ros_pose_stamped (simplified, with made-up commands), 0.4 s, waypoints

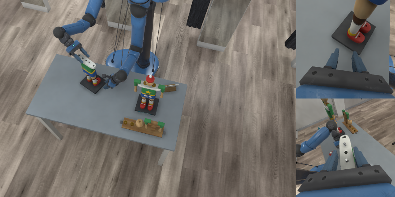R 513 225 317, -29 78 -56, 93 36 0, 50. L 442 338 68, 42 -41 -81, -70 -71 0, 42. Base. Camera 736 1212 1637, -29 -35 -89, -83 55 5
right_pose: {position: {x: 0.5125, y: 0.2247, z: 0.3174}, orientation: {x: -0.501, y: -0.726, z: -0.267, w: 0.387}}
right_gripper: {position: 0.0502}
left_pose: {position: {x: 0.4424, y: 0.3382, z: 0.0685}, orientation: {x: 0.881, y: -0.359, z: 0.285, w: 0.118}}
left_gripper: {position: 0.0417}
base: {forward: 0.0000, left: 0.0000, turn_left: 0.000}

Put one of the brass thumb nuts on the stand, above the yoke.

right_pose: {position: {x: 0.5233, y: 0.1678, z: 0.3513}, orientation: {x: -0.524, y: -0.704, z: -0.289, w: 0.383}}
left_pose: {position: {x: 0.4705, y: 0.4614, z: 0.0467}, orientation: {x: 0.830, y: -0.521, z: 0.170, w: 0.103}}
